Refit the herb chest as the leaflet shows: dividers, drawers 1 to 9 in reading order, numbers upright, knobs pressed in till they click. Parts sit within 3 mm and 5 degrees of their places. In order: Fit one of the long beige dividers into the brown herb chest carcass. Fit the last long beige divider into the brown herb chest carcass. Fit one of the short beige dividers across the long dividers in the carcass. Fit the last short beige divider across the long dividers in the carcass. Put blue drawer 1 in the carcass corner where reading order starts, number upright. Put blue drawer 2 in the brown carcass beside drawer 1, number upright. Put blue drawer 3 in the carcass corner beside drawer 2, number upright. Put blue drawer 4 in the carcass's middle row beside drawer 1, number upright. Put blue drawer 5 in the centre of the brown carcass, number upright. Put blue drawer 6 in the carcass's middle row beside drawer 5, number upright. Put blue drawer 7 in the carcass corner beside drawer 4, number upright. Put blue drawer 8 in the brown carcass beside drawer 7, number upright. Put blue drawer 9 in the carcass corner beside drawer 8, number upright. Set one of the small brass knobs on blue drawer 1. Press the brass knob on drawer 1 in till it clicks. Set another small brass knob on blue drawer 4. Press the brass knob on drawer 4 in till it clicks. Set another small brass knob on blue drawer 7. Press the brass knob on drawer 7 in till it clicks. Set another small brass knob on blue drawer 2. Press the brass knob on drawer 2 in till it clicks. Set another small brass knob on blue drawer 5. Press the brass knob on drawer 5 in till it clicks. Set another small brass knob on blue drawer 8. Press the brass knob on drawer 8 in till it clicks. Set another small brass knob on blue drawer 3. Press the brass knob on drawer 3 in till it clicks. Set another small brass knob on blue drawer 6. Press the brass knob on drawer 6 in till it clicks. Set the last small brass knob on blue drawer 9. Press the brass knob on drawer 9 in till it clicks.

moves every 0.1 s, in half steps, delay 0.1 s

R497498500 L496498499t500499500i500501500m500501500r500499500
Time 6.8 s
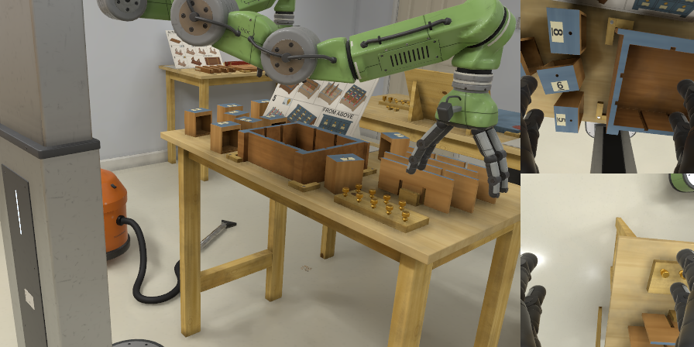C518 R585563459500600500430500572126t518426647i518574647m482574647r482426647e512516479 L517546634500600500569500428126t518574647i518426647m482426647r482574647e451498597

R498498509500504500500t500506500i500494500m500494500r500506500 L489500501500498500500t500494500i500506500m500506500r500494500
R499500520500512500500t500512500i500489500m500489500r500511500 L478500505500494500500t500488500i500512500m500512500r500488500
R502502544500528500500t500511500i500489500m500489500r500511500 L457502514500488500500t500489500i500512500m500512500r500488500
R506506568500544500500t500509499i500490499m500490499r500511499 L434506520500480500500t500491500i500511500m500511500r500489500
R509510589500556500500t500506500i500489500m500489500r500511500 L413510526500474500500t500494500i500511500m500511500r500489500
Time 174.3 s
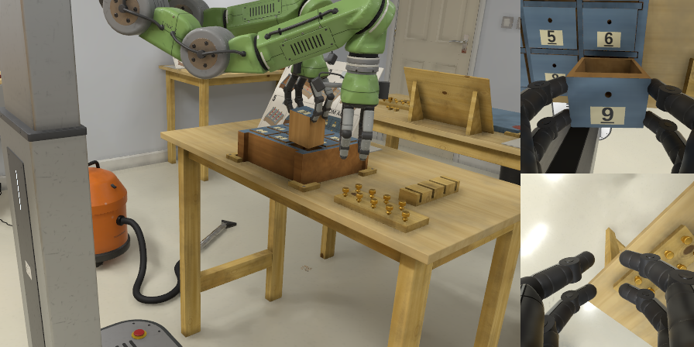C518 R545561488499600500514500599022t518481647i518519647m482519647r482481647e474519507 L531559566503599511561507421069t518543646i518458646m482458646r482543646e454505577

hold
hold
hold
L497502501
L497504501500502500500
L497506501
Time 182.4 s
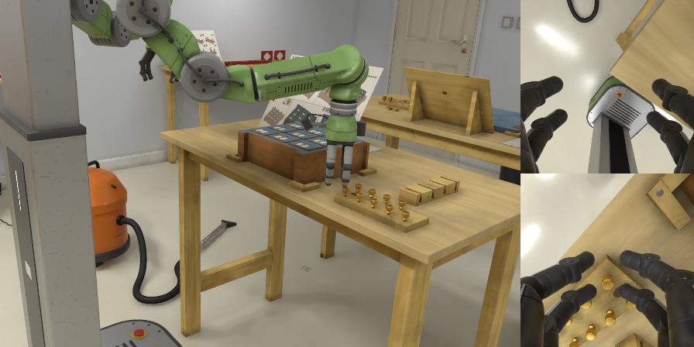C518 R546589527500600500513500599022t518481647i518520647m482519647r482481647e470532516 L415558686501600500595499470083t518549646i518450646m482451647r482550647e395516614

L395494521501490503500
L403496520499490502500
L427506516
L460516510501496503500
L484518502
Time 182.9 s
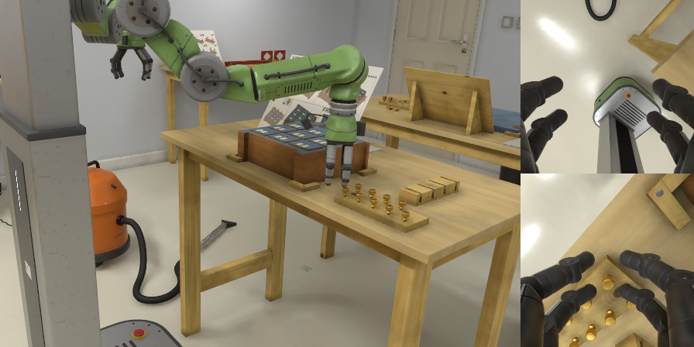C518 R546589527500600500513500599022t518481647i518520647m482519647r482481647e470532516 L391558691501600499597499478083t518549646i518450646m482451647r482550647e389514616

hold
L499500497
hold
hold
L498500499
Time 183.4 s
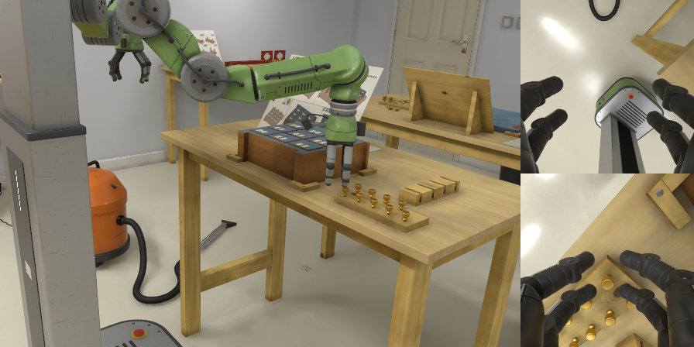C518 R546589527500600500513500599022t518481647i518520647m482519647r482481647e470532516 L390560691500600500598500478083t518549646i518450646m482451647r482550647e389515616

hold
R499500497
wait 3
R503504499e504514501
R506512499
R506518499
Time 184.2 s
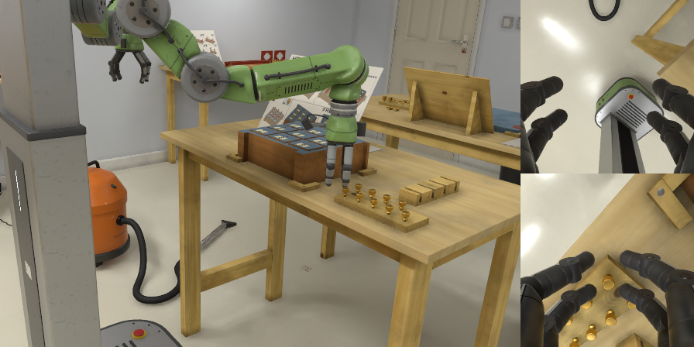C518 R546589527500600500513500599022t518481647i518520647m482519647r482481647e470533516 L390560691500600500598500478083t518549646i518450646m482451647r482550647e389516616

R506518499498500499500
R501520498
R498514499
R498506499
R498502499
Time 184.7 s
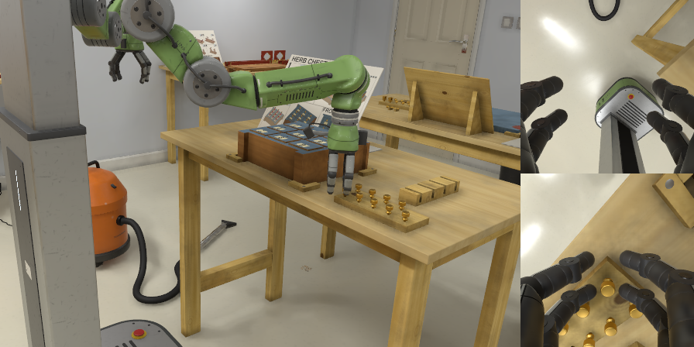C518 R547594527500600499513501599022t518481647i518520647m482519647r482481647e471535516 L390560691500600500598500478083t518549646i518450646m482451647r482550647e389516617

hold
Rt500503500i500497500m500497500r500503500
Rt500505500i500495500m500495500r500505500
Rt500505500i500495500m500495500r500505500
Rt500505500i500495500m500495500r500505500
Rt500505500i500495500m500495500r500505500
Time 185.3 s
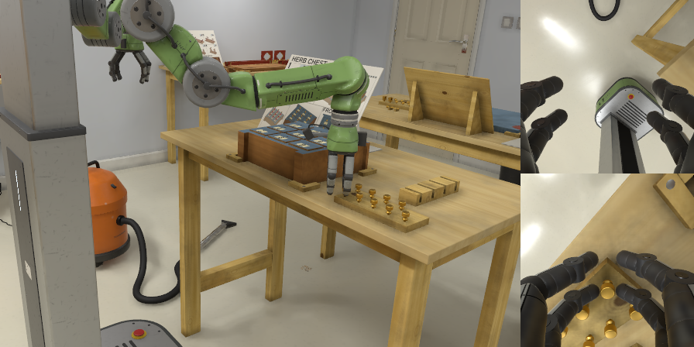C518 R547595527500600499513501599016t518484647i518517647m482516647r482484647e471535516 L390560691500600500598500478083t518549646i518450646m482451647r482550647e389516617

Rt500505500i500495500m500499500r500501500
Rt500505500i500494500
Rt500505500i500494500m500500499r500500499
Rt500505500i500494500
Rt500501499i500497498m500495498r500506498
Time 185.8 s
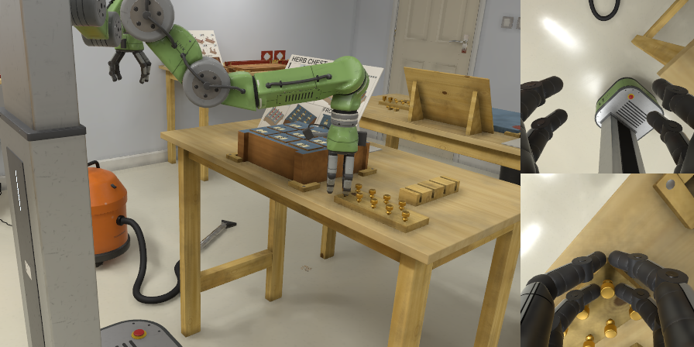C518 R547595527500600499513501599000t518493647i518508647m482515647r482485647e471535516 L390560691500600500598500478083t518549646i518450646m482451647r482550647e389516617

R499496497t500504497i500492495m500489496r500511496
R499486497t500502498i500496497m500493498r500507498
R498472499t500502499
R498454499
R498436503
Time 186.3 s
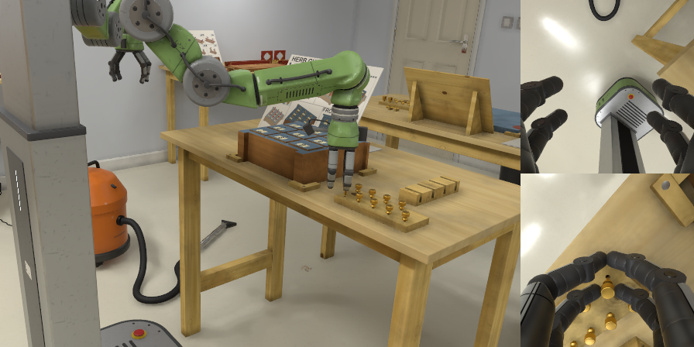C518 R547592527500600500513500599000t518494646i518507646m482514647r482486647e471534516 L390560691500600500598500478083t518549646i518450646m482451647r482550647e389516617

R495424523502494501500
R491424547500488500500
R485446574499482502500
R481472598501476503500
R480486607502474501500
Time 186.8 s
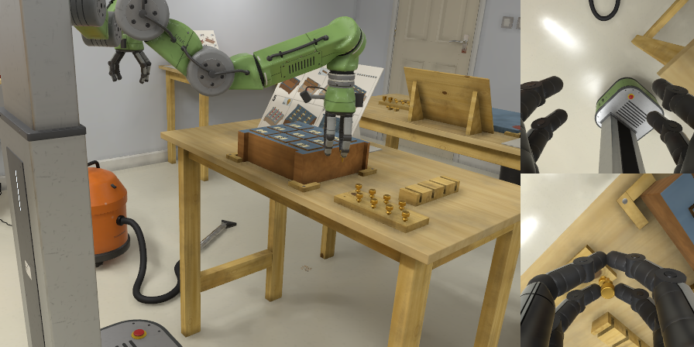C518 R545574539501600499503501600000t518494646i518507646m482514647r482486647e472529519 L390560691500600500598500478083t518549646i518450646m482451647r482550647e389516617

R480486609502474501500
R480484607500474500500
R478486605500474500500
R478486605502474501500
R480486607503474499500
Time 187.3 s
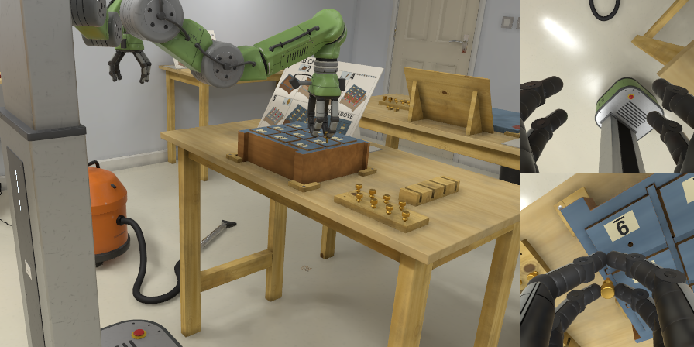C518 R540571568500600499479501598000t518494646i518507646m482514647r482486647e475527528 L390560691500600500598500478083t518549646i518450646m482451647r482550647e389516616

R480486607503474499500
R480484607502474501500
R480484607502474501500
R481484605503474499500
R481486605503474499500
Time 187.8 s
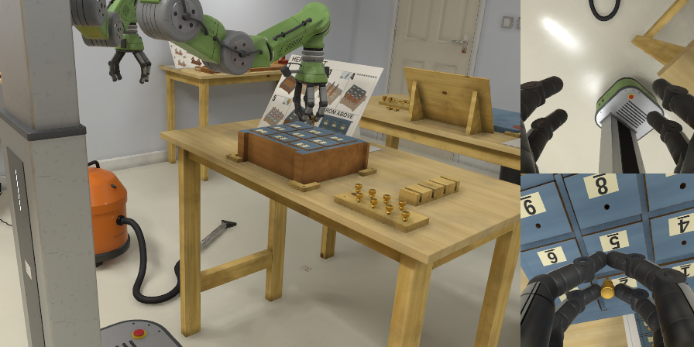C518 R535567597500600499456501590000t518494646i518507646m482514647r482486647e481522543 L390560692500600500598500478083t518549646i518450646m482451647r482550647e389516616

R480488602503476499500
R482506589503478499500
R487524570503482499500
R493532539503490499500
R498528511
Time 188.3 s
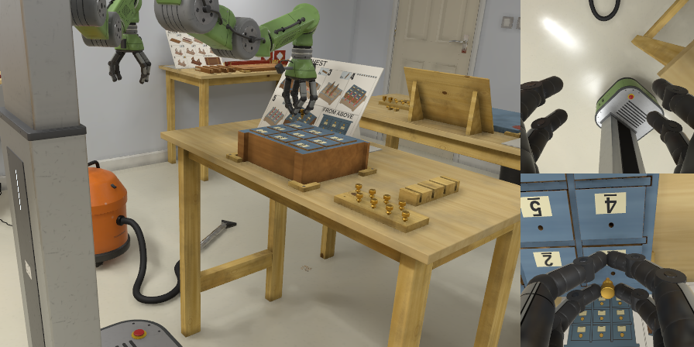C518 R530569620500600498440501580000t518494646i518507646m482514647r482486647e484515559 L390561692500600500598500478083t518549646i518450646m482451647r482550647e389516616

R499518497
R501504496503500499500
hold
hold
R499500497
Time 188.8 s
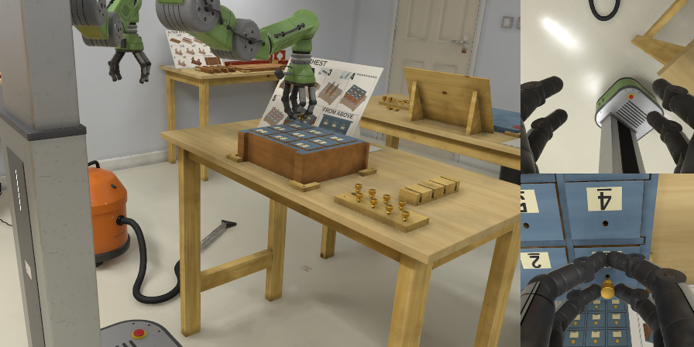C518 R530572621500600500439500579000t518494646i518507646m482514647r482486647e484516560 L390560691500600500598500478083t518549646i518450646m482451647r482550647e389516616

hold
R501500496
hold
hold
hold
